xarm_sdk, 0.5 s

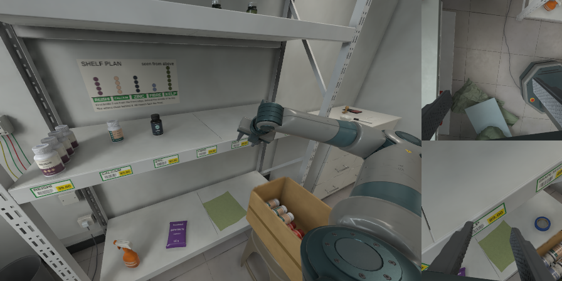R 497 -587 778, 58 -43 -69, -77 -55 -31, 59. L 503 550 1105, 0 0 -100, 0 -100 0, 128. Base. Head -40 28. Camera 123 -60 1108, 68 -57 -46, -64 -77 0
right.set_servo_cartesian([497.2, -587.4, 778.2, -156.1, -41.0, -70.7])
right.set_gripper_position(391)
left.set_servo_cartesian([502.8, 549.5, 1105.1, 179.9, 0.1, 0.0])
left.set_gripper_position(850)
base.move(0.0, 0.0, 0.0)
head.move(-40.1, 27.5)

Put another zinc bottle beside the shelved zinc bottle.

right.set_servo_cartesian([403.6, -646.2, 674.3, -164.5, -28.5, -78.1])
left.set_servo_cartesian([503.1, 549.7, 1104.9, 180.0, 0.0, 0.0])
base.move(-0.1, -0.1, 0.0)
